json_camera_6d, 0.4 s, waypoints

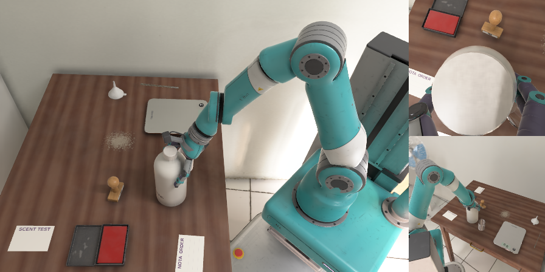R -86 85 896, -55 66 51, -33 -73 60, 84, tips 0 -50 122, 10 48 123, -10 48 123. Camera 873, 6 -65 -76
{"arm": {"position": [-0.086, 0.085, 0.896], "rotation": [-0.769, -0.159, -0.619, -0.330, -0.730, 0.598], "gripper": 0.084, "thumb": [0.000, -0.050, 0.122], "index": [0.010, 0.048, 0.123], "middle": [-0.010, 0.048, 0.123]}}

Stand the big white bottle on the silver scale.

{"arm": {"position": [-0.086, 0.083, 0.892], "rotation": [-0.769, -0.159, -0.620, -0.331, -0.730, 0.598], "gripper": 0.064, "thumb": [0.000, -0.017, 0.119], "index": [0.010, 0.020, 0.122], "middle": [-0.010, 0.022, 0.122]}}
